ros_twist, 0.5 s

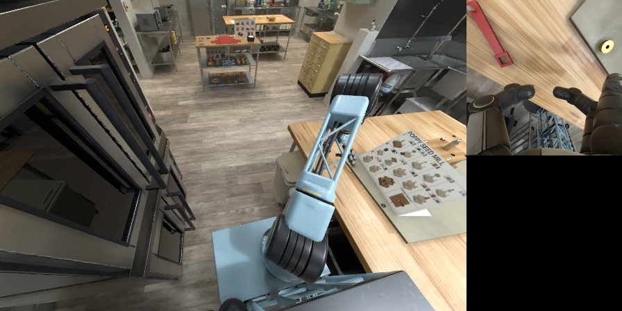R 524 -616 991, -14 2 -99, -81 -58 10, 31, tips 0 -29 158, 30 118 163, 0 26 160, -30 123 159. Base. Camera 15 186 1791, 62 -14 -77, -22 -98 0

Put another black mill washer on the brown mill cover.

twist: {linear: {x: -0.246, y: -0.002, z: 0.020}, angular: {x: -0.14, y: -0.15, z: -0.62}}
gripper: {position: 0.031}
thumb: {thumb_x: 0.000, thumb_y: 0.000, thumb_z: 0.000}
index: {index_x: 0.000, index_y: -0.004, index_z: 0.003}
middle: {middle_x: 0.000, middle_y: 0.000, middle_z: 0.000}
ring: {ring_x: 0.000, ring_y: 0.000, ring_z: 0.000}
cmd_vel: {linear: {x: 0.000, y: 0.000}, angular: {z: 0.000}}
